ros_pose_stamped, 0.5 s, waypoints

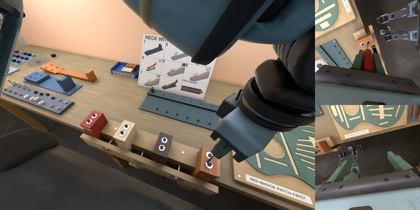R 291 -365 302, 0 0 -100, 0 -100 0, 110. L 323 -70 213, 0 1 -100, -82 57 1, 26. Base. Head 20 48. Camera 188 27 448, 63 23 -74, 34 -94 0
right_pose: {position: {x: 0.2910, y: -0.3652, z: 0.3022}, orientation: {x: 1.000, y: 0.000, z: 0.001, w: 0.000}}
right_gripper: {position: 0.1100}
left_pose: {position: {x: 0.3229, y: -0.0698, z: 0.2127}, orientation: {x: -0.463, y: 0.886, z: 0.005, w: 0.000}}
left_gripper: {position: 0.0262}
base: {forward: 0.0000, left: 0.0000, turn_left: 0.000}
head: {pan: 0.350, tilt: 0.839}

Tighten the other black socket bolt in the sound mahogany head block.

right_pose: {position: {x: 0.2911, y: -0.3652, z: 0.3023}, orientation: {x: 1.000, y: 0.000, z: 0.001, w: 0.000}}
left_pose: {position: {x: 0.3245, y: -0.0719, z: 0.2117}, orientation: {x: -0.040, y: 0.999, z: 0.004, w: 0.000}}
left_gripper: {position: 0.0000}
base: {forward: 0.0000, left: -0.0002, turn_left: 0.000}
head: {pan: 0.349, tilt: 0.839}
